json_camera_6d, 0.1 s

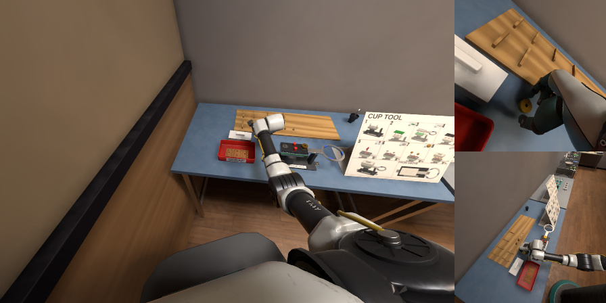R 204 -77 894, 0 65 76, 13 -76 64, 22, tips 15 21 124, 15 73 125, 6 44 74, -10 40 66, -21 39 59. Base. Head -15 50. Camera 663, 0 -64 -77
{"arm": {"position": [0.204, -0.077, 0.894], "rotation": [-0.992, -0.096, 0.086, 0.129, -0.756, 0.641], "gripper": 0.022, "thumb": [0.015, 0.021, 0.124], "index": [0.015, 0.073, 0.125], "middle": [0.006, 0.044, 0.074], "ring": [-0.010, 0.040, 0.066], "little": [-0.021, 0.039, 0.059]}, "base": [0.000, 0.000, 0.000], "head": [-0.263, 0.872]}

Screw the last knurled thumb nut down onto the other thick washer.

{"arm": {"position": [0.204, -0.072, 0.899], "rotation": [-0.992, -0.097, 0.085, 0.129, -0.761, 0.636], "gripper": 0.023, "thumb": [0.015, 0.020, 0.124], "index": [0.015, 0.073, 0.125], "middle": [0.006, 0.044, 0.074], "ring": [-0.010, 0.040, 0.066], "little": [-0.021, 0.040, 0.059]}, "base": [0.000, 0.000, 0.000], "head": [-0.263, 0.872]}
